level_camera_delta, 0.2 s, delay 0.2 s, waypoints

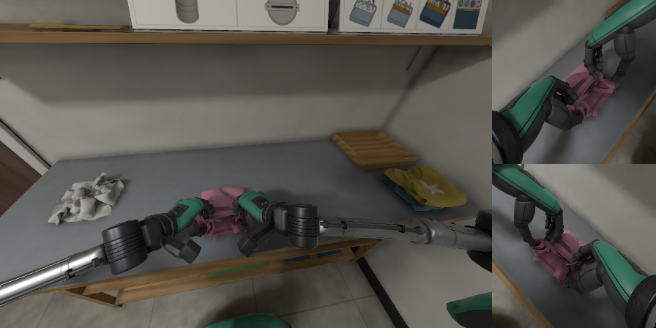R -2 439 243, -23 97 10, -49 -21 85, 29, tips 15 25 124, 21 69 125, 4 69 125, -12 70 121, -28 71 109. L -105 444 231, 22 96 15, -25 21 -95, 30, tips 15 -24 124, 21 -69 125, 4 -69 125, -13 -69 121, -28 -72 110. Base. Head -9 34. Camera 1283, 1 68 74, 100 -2 0

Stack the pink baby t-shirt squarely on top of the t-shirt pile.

R502500480493500495501t500500500i500500500m500500500r500500500l500500500 L502500480492500504492t501491499i500503500m500502500r500504500l500505500 B500500500 E499500
